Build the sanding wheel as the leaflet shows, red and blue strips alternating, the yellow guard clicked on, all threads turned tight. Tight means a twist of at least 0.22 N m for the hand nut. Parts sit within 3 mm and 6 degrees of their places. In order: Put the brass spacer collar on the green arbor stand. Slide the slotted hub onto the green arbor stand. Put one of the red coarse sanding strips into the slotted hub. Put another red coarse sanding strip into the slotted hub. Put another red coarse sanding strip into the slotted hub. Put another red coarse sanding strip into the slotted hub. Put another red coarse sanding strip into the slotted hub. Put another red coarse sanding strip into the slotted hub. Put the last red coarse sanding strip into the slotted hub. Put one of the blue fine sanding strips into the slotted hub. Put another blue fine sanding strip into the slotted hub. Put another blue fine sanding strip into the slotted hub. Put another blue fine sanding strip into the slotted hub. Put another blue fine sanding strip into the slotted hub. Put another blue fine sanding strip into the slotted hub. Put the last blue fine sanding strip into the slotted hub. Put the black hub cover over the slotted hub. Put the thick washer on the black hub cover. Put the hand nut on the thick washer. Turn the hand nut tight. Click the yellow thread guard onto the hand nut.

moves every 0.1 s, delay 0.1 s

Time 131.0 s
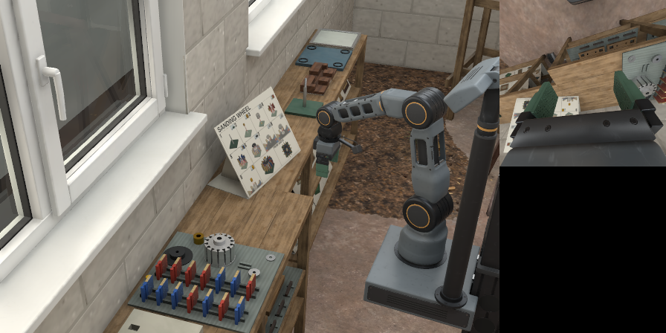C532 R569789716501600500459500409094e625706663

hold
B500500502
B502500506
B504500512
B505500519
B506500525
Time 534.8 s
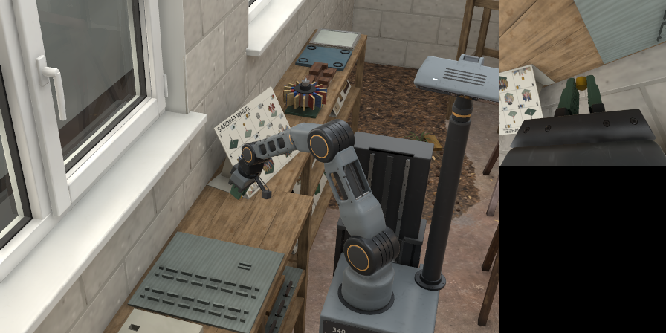C532 R495806704470593522440499420017e558717637

B475500500
B470500500
B465500501
B461500501
B456500501
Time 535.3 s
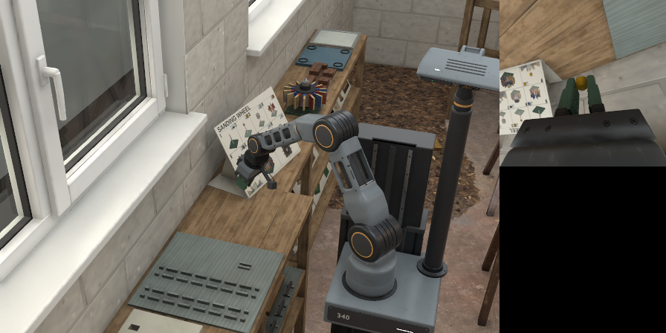C532 R500806719470593522440499420017e563717651

B452500500
B448500500
B445500500
B442500501
B438500501
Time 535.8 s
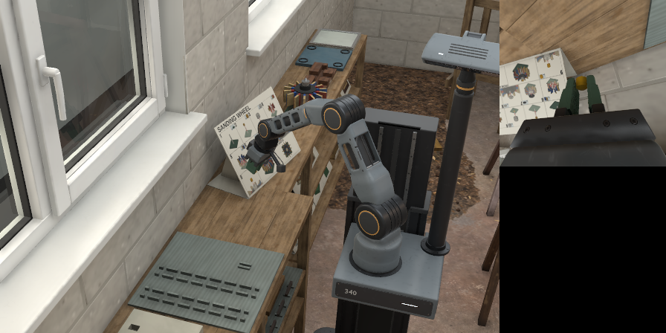C532 R509806744470593522440499420017e571717676

B435500501
B432500501
B431500501
B429500500
B427500500
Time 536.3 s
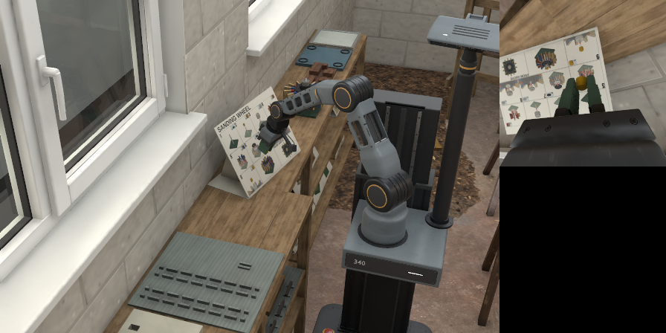C532 R520806778470593522440499420017e582717709

B425500501
B424500501
B424500501
B424500501
B424500501
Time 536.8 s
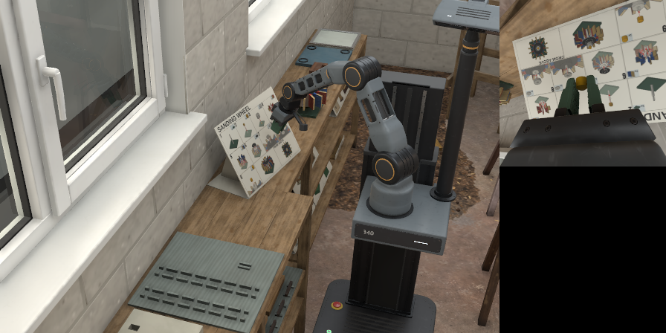C532 R532806816470593522441499420017e595717747

B425500501
B426500501
B427500500
B429500500
B431500501
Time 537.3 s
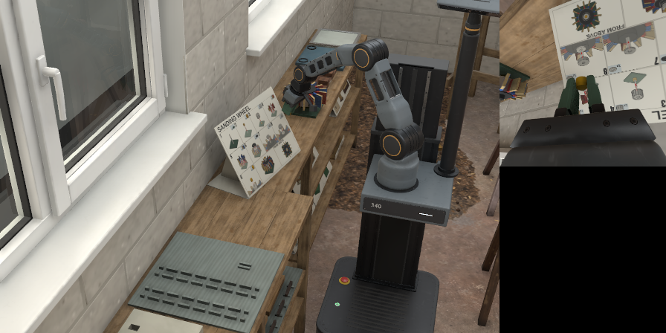C532 R544806854470593522441499419017e607717785

B434500501
B435500501
B438500500
B441500500
B446500501
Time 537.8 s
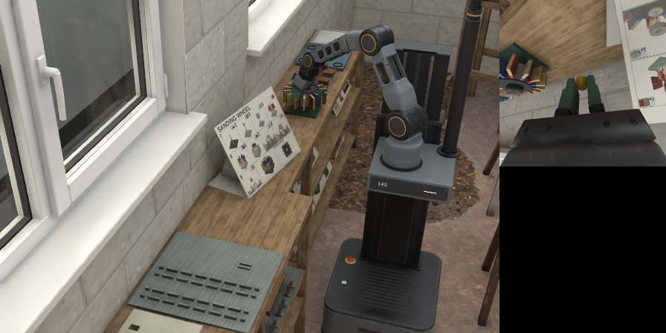C532 R555806887469593521441499419017e618717819

B449500501
B453500501
B457500500
B462500500
B466500500
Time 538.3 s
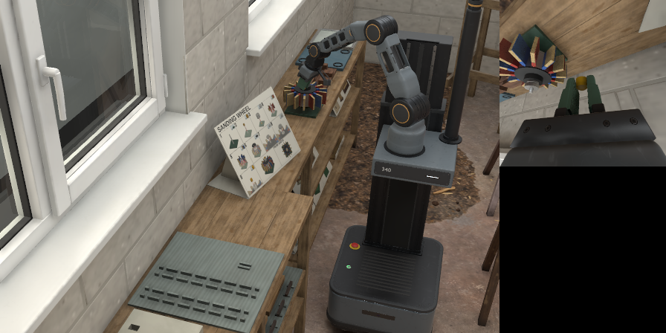C532 R562806912469593521441499419017e626717844

B471500500
B476500500
B481500500
B486500500
B491500500
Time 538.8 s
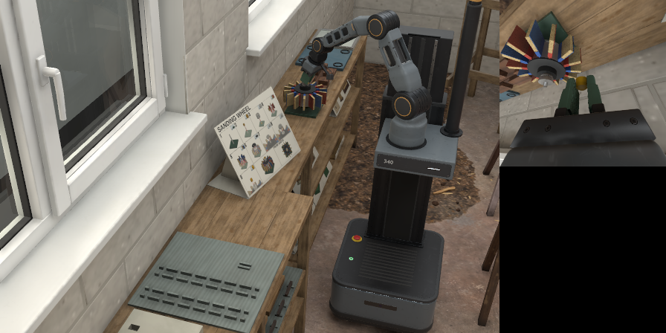C532 R567806924469593521441499419017e631717858

hold
hold
hold
R500501510500501500500
R501502522500502500500
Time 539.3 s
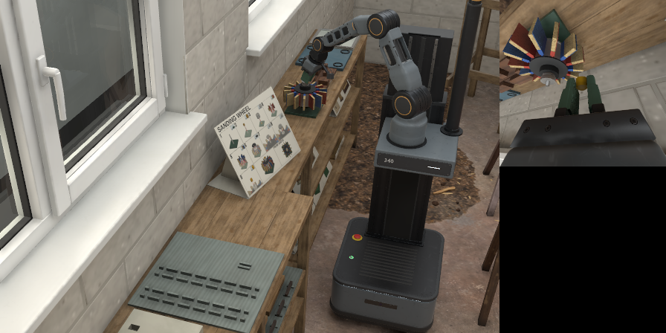C532 R567806926469593521441499419017e631717861

R502503535500503500500
R502504544500504500500
R502505548500504500500
R502505547501504500500
R501503536501503500500
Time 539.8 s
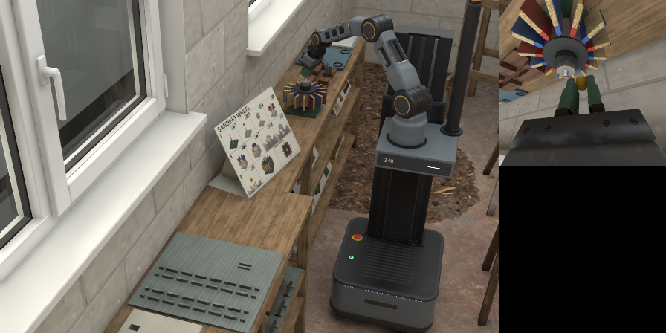C532 R568808947471593523436499423017e628726872

R501502523
R501501511
hold
hold
hold
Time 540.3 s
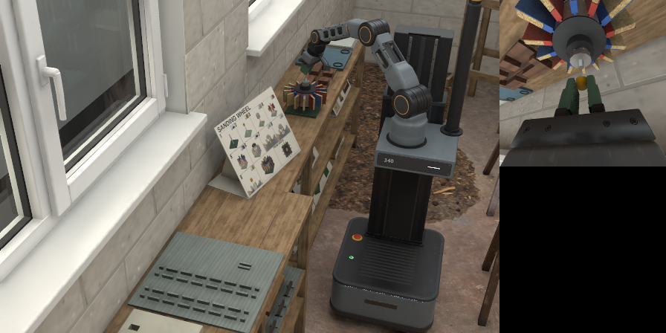C532 R568809956472593524435499424017e627733878

R499508500
R499517500500501500500
R499518499
R499513499
R500506500
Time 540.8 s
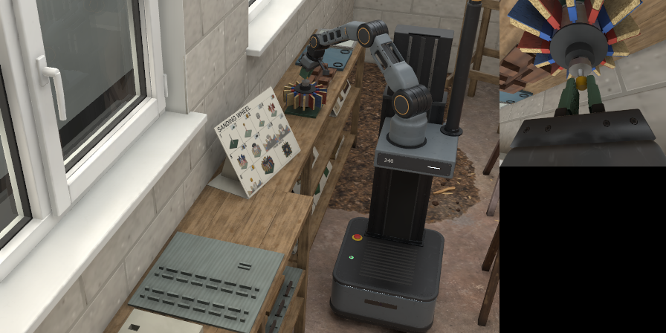C532 R568815956472593524434500425017e626734879

R500505500
hold
hold
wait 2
R499503500
R499506500
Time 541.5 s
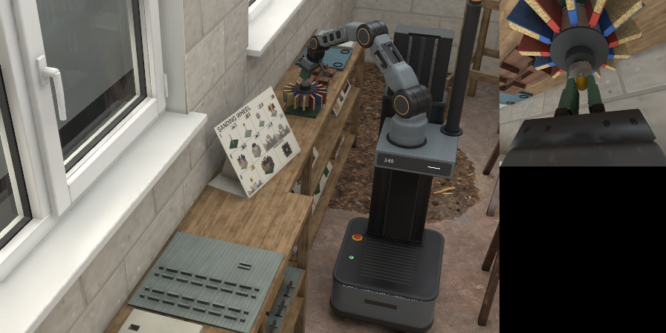C532 R568816956472593524434500425017e625735880

R499508500
R499510500
hold
hold
R499503500
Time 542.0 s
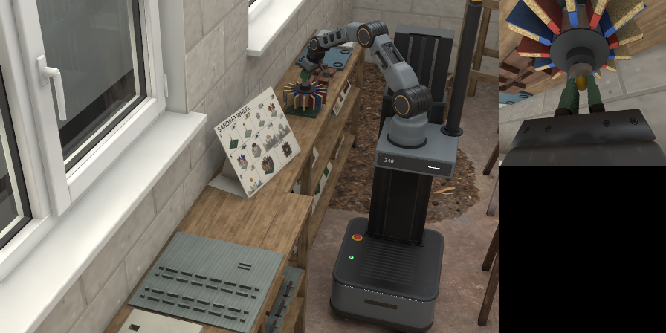C532 R568817956472593525434500425017e625735880

R499498500
R499497500
hold
hold
R499497500500500501517
hold
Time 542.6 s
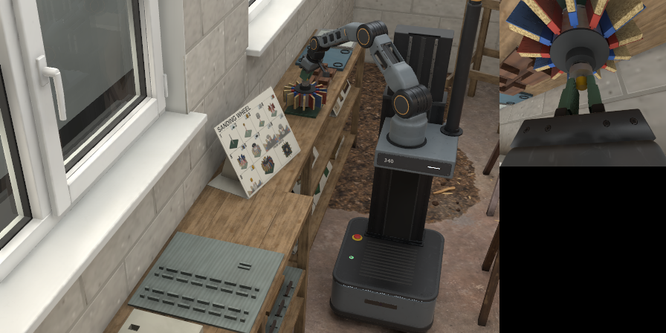C532 R568817956472593524434500425017e625735880

hold
hold
hold
hold
hold
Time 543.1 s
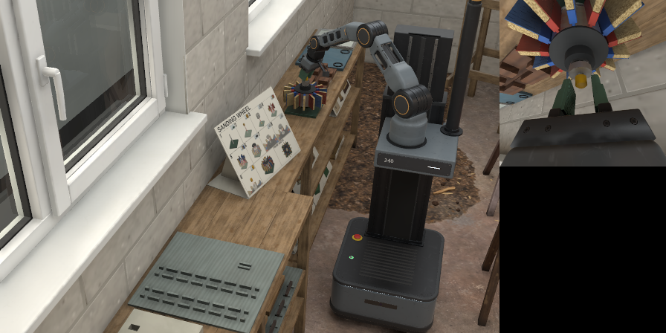C532 R568816956471593524434499425034e625735880

R500500500
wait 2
R500490500
R501478499
R505466492501500499500
R509461485501501498500
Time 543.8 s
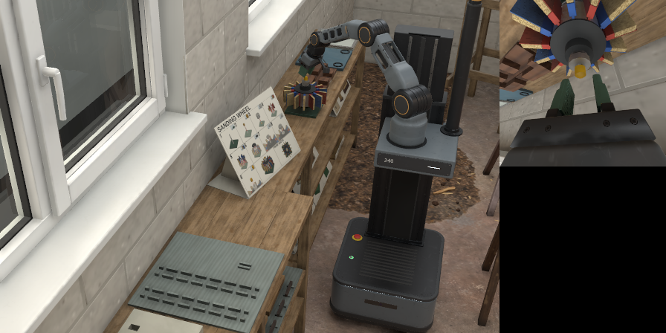C532 R568810955471593524434499425034e626733879

R514460479
R517465476500500500500
R516475480499499501500
R512484486
R507493494
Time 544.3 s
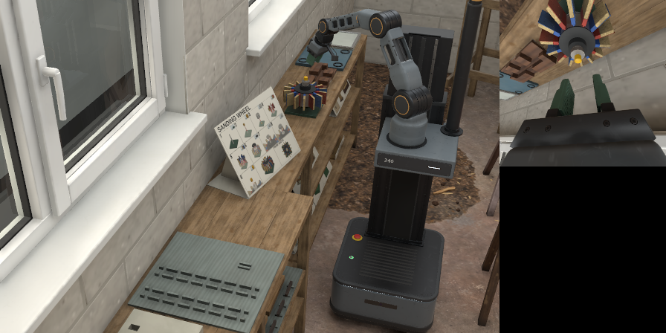C532 R576792945472593525434500425034e634720867

R502498498
hold
hold
hold
hold
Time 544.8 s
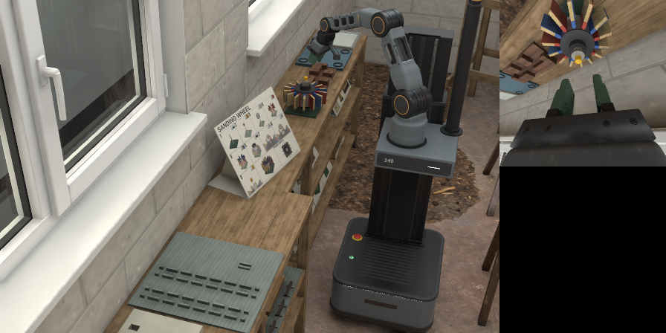C532 R577791944472593524434500425034e636718865

hold
hold
hold
hold
hold
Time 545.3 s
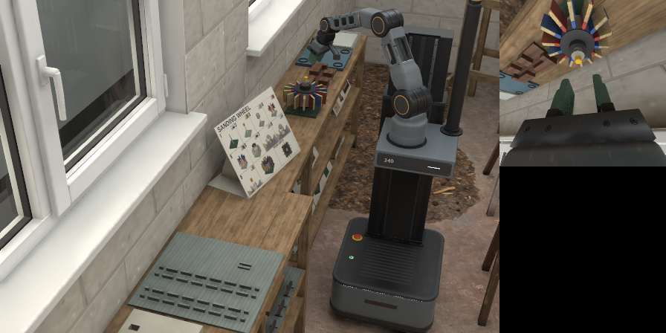C532 R577791944472593524434500425034e636718865

done
